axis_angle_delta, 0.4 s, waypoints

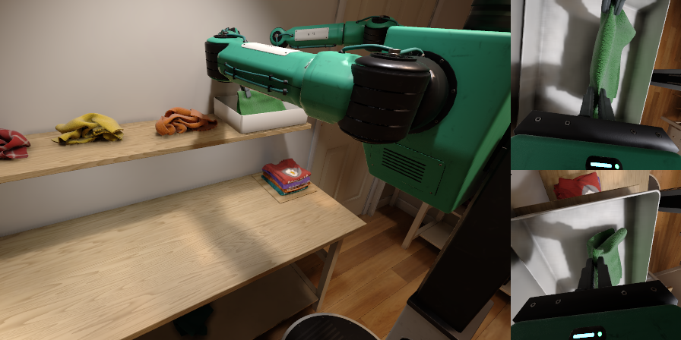R 740 -98 495, -18 13 -97, -98 6 19, 7. L 750 44 491, -20 -29 -94, -98 7 19, 9. Base. Camera -134 636 757, 69 -52 -51, -57 -82 7

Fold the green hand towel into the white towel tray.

right position: -3.7 0.3 3.1; rotation: 0.04 1.00 -0.01 16.1; gripper: 0.5
left position: -3.8 0.2 3.1; rotation: 0.10 1.00 -0.01 16.1; gripper: 0.5
base: 0.0 0.0 0.0
